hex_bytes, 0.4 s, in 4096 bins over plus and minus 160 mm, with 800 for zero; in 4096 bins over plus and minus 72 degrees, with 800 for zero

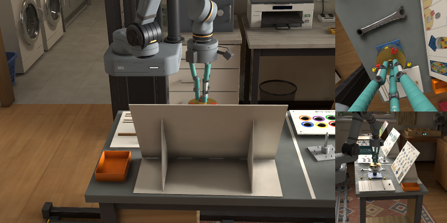R 95 656 1424, 0 100 0, 35 0 -94, 18. Base. Camera 1593, -2 45 90, 100 4 0

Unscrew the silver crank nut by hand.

8008008007FB80127DE34800800800
